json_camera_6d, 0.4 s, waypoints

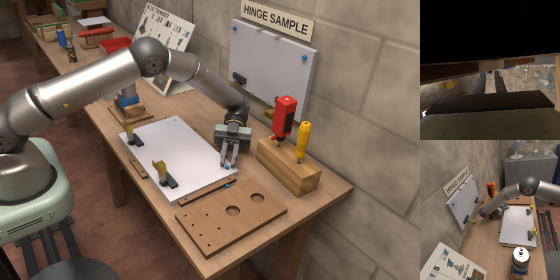R 51 64 921, -18 79 -59, 98 12 -14, 19. Camera 624, 1 -81 -58
{"arm": {"position": [0.051, 0.064, 0.921], "rotation": [0.042, 0.605, 0.795, 0.982, 0.123, -0.145], "gripper": 0.019}}

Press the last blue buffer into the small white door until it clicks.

{"arm": {"position": [0.054, 0.005, 0.892], "rotation": [0.091, 0.393, 0.915, 0.980, 0.126, -0.152], "gripper": 0.019}}
